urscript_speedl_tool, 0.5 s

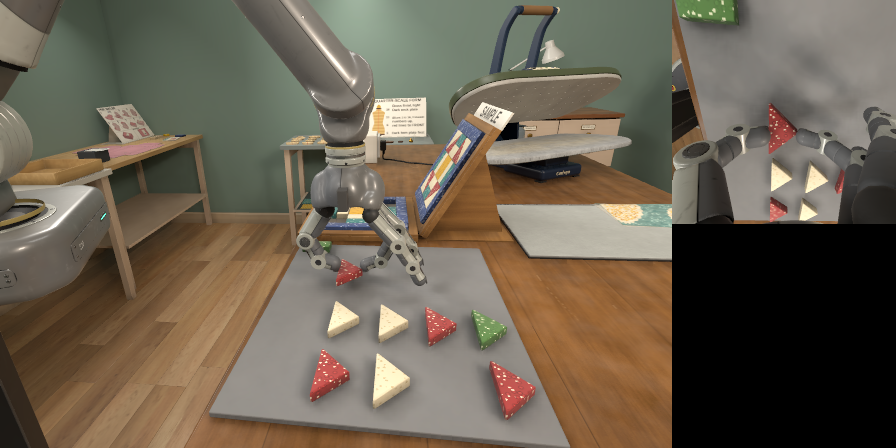R 14 301 573, 2 100 -1, 99 -2 -14, 31, tips 0 -29 158, 30 108 169, 0 25 160, -30 109 169. Base. Camera 340, -1 36 93, 100 4 0

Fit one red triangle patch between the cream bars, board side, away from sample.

speedl(in_tool([0.140, -0.023, -0.056, -0.01, 0.01, -0.39]), a=5)
rq_move(229)
set_thumb([0.000, 0.000, 0.000])
set_index([0.000, 0.000, 0.000])
set_middle([0.000, 0.000, 0.000])
set_ring([0.000, 0.000, 0.000])
set_base([0.000, 0.000, 0.000])
